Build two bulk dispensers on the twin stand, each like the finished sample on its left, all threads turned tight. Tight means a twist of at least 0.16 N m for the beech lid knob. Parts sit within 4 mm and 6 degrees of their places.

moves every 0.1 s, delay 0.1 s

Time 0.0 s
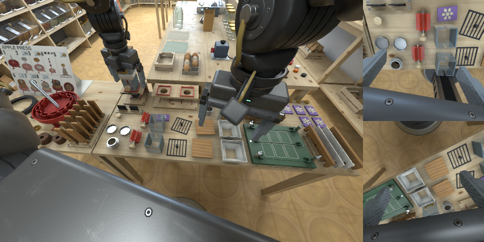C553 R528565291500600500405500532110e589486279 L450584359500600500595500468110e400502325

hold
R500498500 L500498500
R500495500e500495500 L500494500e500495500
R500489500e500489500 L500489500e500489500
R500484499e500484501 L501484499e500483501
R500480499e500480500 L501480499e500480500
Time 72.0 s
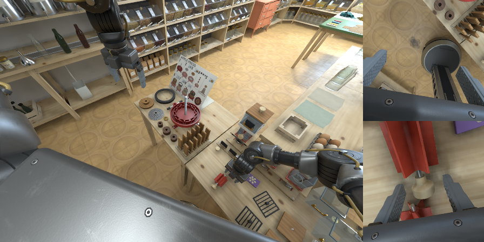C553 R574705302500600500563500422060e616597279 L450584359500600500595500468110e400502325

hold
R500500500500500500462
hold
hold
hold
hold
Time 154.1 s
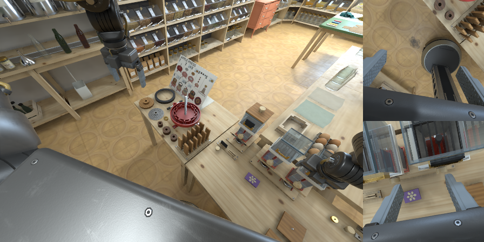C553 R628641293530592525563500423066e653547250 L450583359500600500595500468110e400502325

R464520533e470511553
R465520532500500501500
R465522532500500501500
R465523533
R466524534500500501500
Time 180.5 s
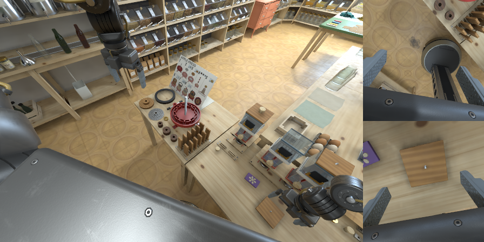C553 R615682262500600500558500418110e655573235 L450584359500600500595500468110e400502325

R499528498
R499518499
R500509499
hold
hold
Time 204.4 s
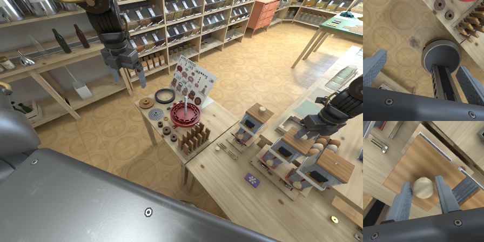C553 R630626322500600500599500512037e641531267 L450584359500600500595500468110e400502325

R500501499500445500500
R500500500500445501500e501501499
R500499500500445500500
R500500500500457500500
R499500500500479500500
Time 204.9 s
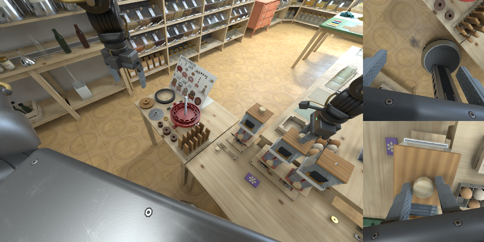C553 R630626322500600500541500591037e641531267 L450584359500600500595500468110e399502325

R500500500
hold
hold
R500500500500500500484
hold
hold
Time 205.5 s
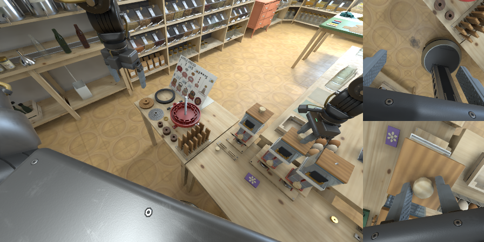C553 R630626322500600500524500597037e641530268 L450584359500600500595500468110e399502325

hold
hold
hold
R500500500500504500492
R500500500500512500500
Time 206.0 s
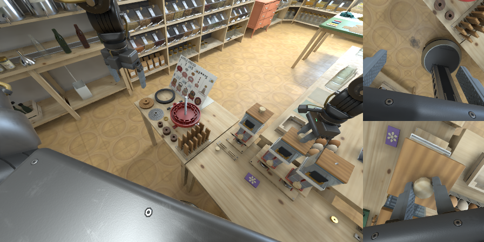C553 R630626322500600500524500597028e641530268 L450584359500600500595500468110e400502325

R500501500500525500500
R500501499500540500500
R500501499500549500500
R500501500500552500500
R500501500500552500500
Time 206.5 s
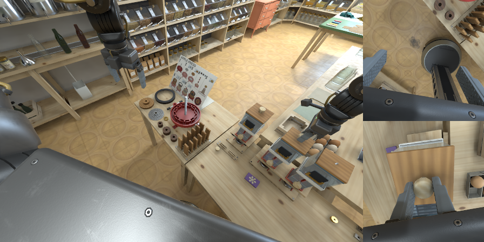C553 R630626322500600500578500563028e642533267 L450584359500600500595500468110e400502325

R500501500500553500500
R500501500500553500500e500500500
R500500500500553500500
R500500500500553500500e500500500
R500500500500552500500e499498501
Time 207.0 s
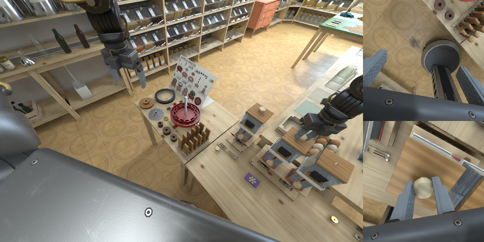C553 R630626322500600500595500470028e643536266 L450584359500600500595500468110e400502325

R500500500500552500500
R500500500500553500500e501502499
R500500500500553500500e498497502
R500500500500553500500
R500500500500552500500e500500500
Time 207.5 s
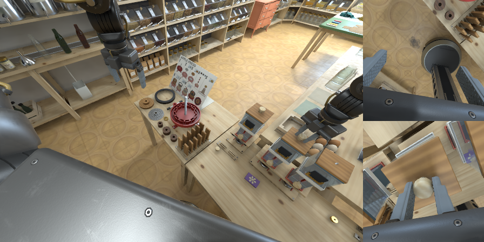C553 R630626322500600500529500404028e643535266 L450584359500600500595500468110e400502325

R500500500500553500500e499498501
R500500500500552500500
R500500500500552500500e500500500
R500500500500553500500e499498501
R500500500500554500500
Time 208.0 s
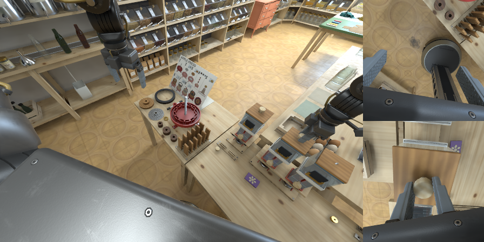C553 R630626322500600500437500422028e643536266 L450584359500600500595500468110e400502325

R500500500500553500500e499499501
R500500500500553500500
R500500500500552500500e499499501
R500500500500553500500e499498501
R500500500500553500500
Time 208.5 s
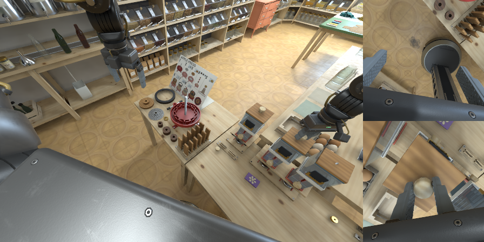C553 R630626322500600500400500509028e643536266 L450584359500600500595500468110e400502325

R500500500500553500500
R500500500500541500500e501505500
R500500500500520500500
R500500500500505500500
hold
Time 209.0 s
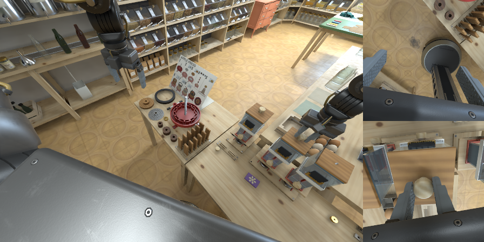C553 R630626322500600500428501569028e643537267 L450584359500600500595500468110e399502325

hold
R500500500500500500510
R500500500500500500509
hold
hold
R500500500500488500500
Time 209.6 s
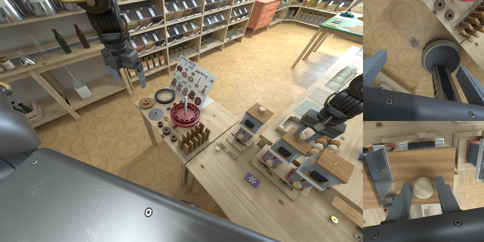C553 R630626322500600500428500569037e643537266 L450584359500600500595500468110e399502325

R500500500500466500500
R500499500500451500500e497491502
R500500500500446500500
R500499500500445500500
R500500499500444500500e497490501
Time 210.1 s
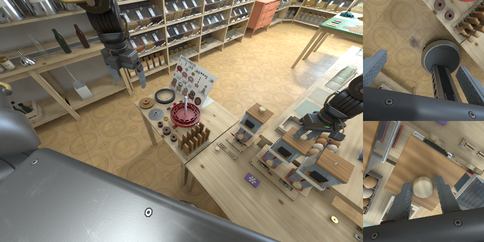C553 R630626322500600500400500503037e642535267 L450584359500600500595500468110e400502325

R500500500500444500500
R500500500500445500500
R500499500500446500500e500499500
R500499500500445500500
R500501499500445500500e500501500
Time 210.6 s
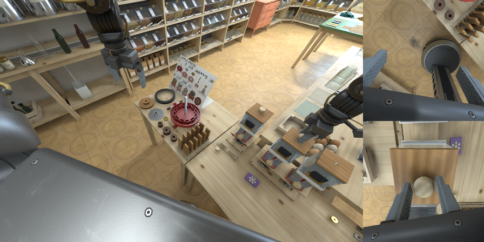C553 R630626322500600500446500416037e641531267 L450584359500600500595500468110e400502325

R500500500500445500500
R500500499500445500500e500500500
R500499500500445500500e501502500
R500500500500445500500
R500500500500445500500e500501500
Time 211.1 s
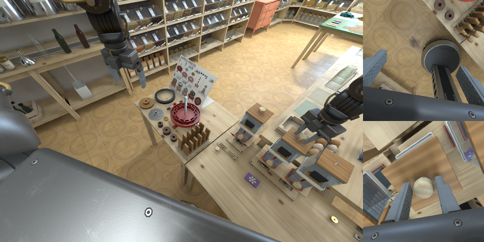C553 R630626322500600500543500410037e641531267 L450584359500600500595500468110e400502325

R500500500500445500500
R500500499500445500500e501501499
R500499500500445500500
R500500499500445500500e501501499
R500500500500444500500
